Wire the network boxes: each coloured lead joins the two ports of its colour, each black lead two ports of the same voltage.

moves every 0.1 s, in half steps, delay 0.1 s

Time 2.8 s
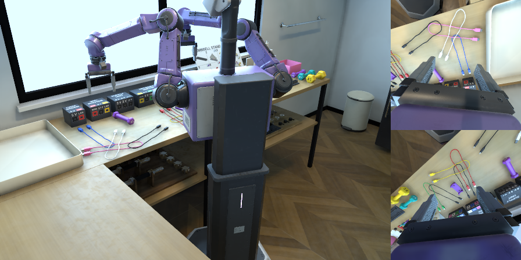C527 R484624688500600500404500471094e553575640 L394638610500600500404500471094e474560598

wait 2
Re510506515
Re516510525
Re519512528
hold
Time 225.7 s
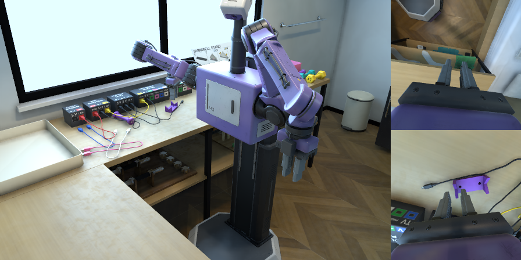C527 R465691726500600501466501406026e434603655 L567638445500600500565500424024e549559523

R500544500
R500548500
R501544502
R500530500
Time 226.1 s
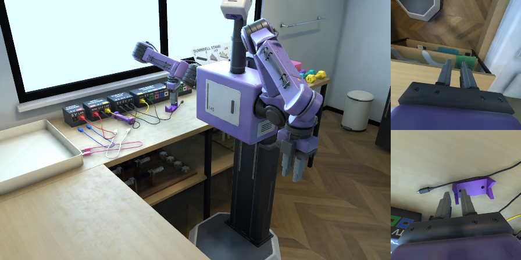C527 R465698726500600500466500406026e434605657 L567638445500600500565500424024e549559523

R500516500
hold
hold
hold
R500500500500500500474
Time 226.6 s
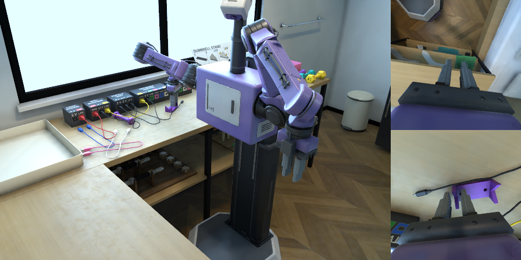C527 R465701726500600500467500406026e435606659 L567638445500600500565500424024e549559523

hold
hold
hold
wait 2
R500482500
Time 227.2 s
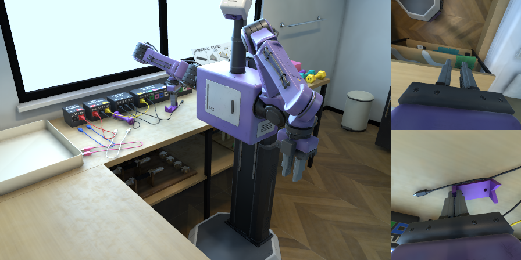C527 R465701726500600500467500406007e435606659 L567638445500600500565500424024e549559523

R500462500
R500432500
R500410500
R496394505500504500500e495474470
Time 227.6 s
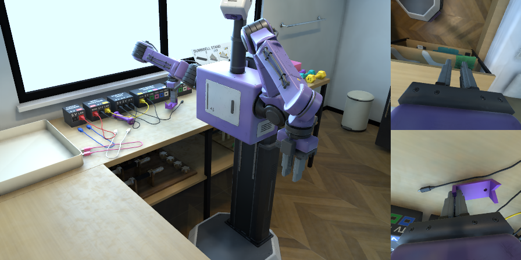C527 R465694726500600500467500406007e434604657 L567638446500600500565500424024e549559524

R487392513499506498500e498476475
R465408535499516498500e503486493
R439432557498524501500
R420462574498534501500
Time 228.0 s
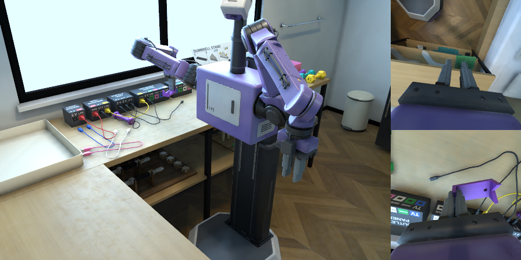C527 R461676729500600500461500408007e434599652 L567638445500600500565500424024e549559524

R407484585500538500500
R403496590500542500500
R402502591503542501500
R403506590501540502500e534548573
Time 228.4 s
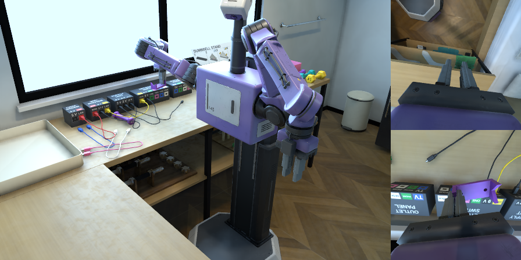C527 R445672744501600499441500419007e437601660 L567638445500600500565500424024e549559523

R410512585502538503500
R435524562501528502500
R463534534501516502500
R484528513
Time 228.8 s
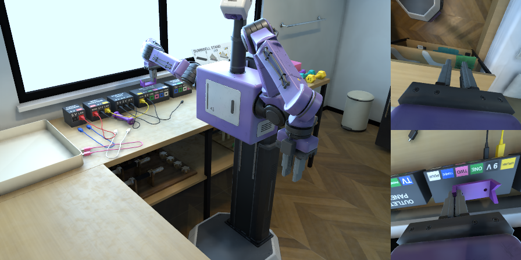C527 R431675756501600499425500433007e443609673 L567638446500600500565500424024e549559523

hold
hold
hold
hold
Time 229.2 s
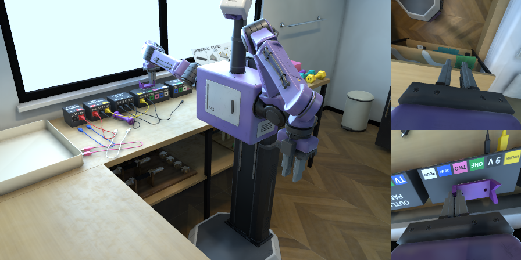C527 R430678757500600500425500434007e445612675 L567638445500600500565500424024e549559523

R500504500
R500508500
R502510499
R502510499
hold
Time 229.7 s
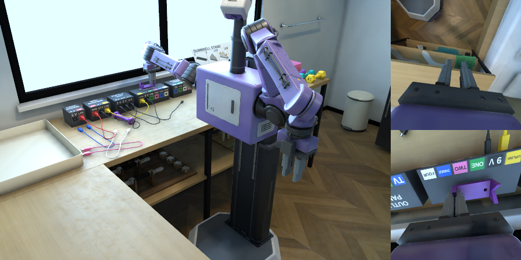C527 R430679757500600500425500434007e445612676 L567638445500600500565500424024e549559523

hold
R500500500
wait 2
R500500500500500500525
hold
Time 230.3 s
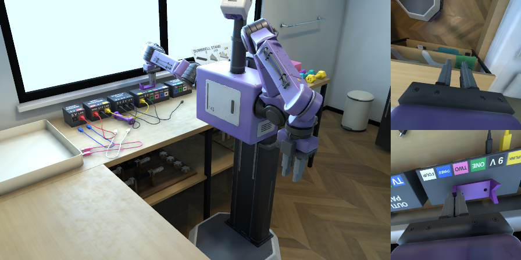C527 R430680757500600500425500434007e445612676 L567638445500600500565500424024e549559523

hold
hold
R500498500
R500484500
R500468500
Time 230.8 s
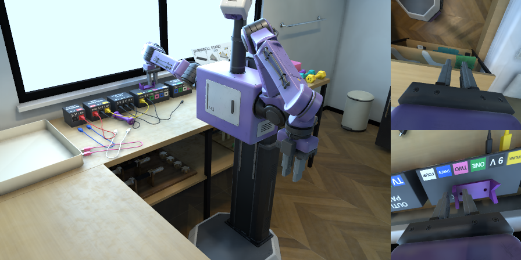C527 R430680757500600500425500434032e445613676 L567638445500600500565500424024e549559523

R503442498501504502500
R514430496501510502500
R542446484505528504500
R573480473508546504494
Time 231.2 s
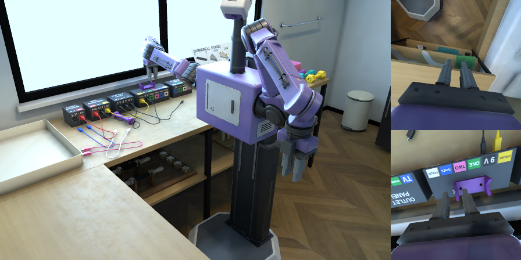C527 R431670757499600500422500437032e444609674 L567638445500600500565500424024e549559523

R597514462512562507500e464472442
R605532460513568506500
R610542459514568503500
R608544460513568501500
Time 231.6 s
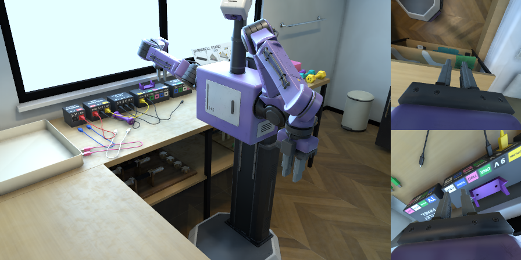C527 R447672751497600508405499469026e439604666 L567638445500600500565500424024e549559524

R610546459513568498500
R608548460513568498500
R598558464512562497500
R581566471509550499500
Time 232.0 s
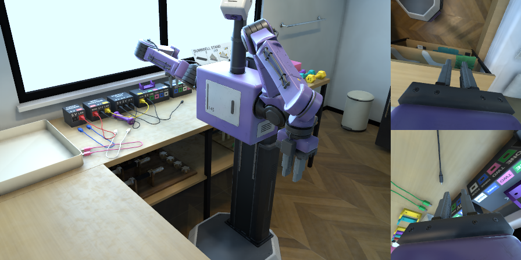C527 R467680745502598517400500510026e436603660 L567638445500600500565500424024e549559524

R552564480506532498500e496524508
R527552490e499520510
R508532497
hold
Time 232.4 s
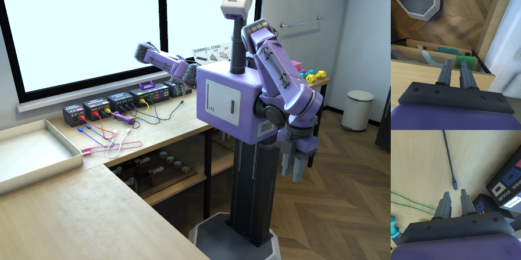C527 R475691742506598520404500528026e436606661 L567638446500600500565500424024e549559524

hold
hold
hold
R500510500500502500500
R500524500
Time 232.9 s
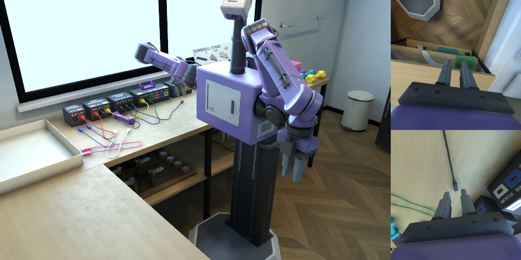C527 R475692742506598520404500528026e436607662 L567638445500600500565500424024e549559524

R500540500
R501550502
R501550502
R500540500
